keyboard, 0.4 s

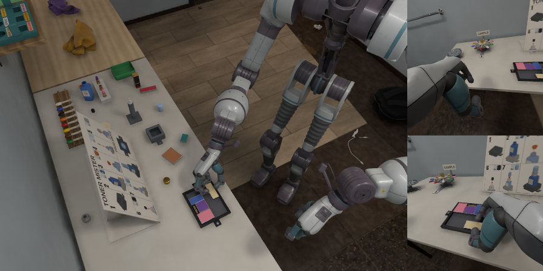R 44 1153 571, 24 80 -54, -89 -4 -45, 11, tips 24 36 133, 26 79 136, 9 56 79. L 311 1041 395, -28 94 18, 59 2 81, 26, tips 24 -26 133, 25 -90 135, 9 -54 93. Base. Camera 1166, 1 81 59, 100 -1 0

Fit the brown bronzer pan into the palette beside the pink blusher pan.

R> r10 w1 z6 thumb 0 -4 0 index -1 4 -1 middle 0 0 7
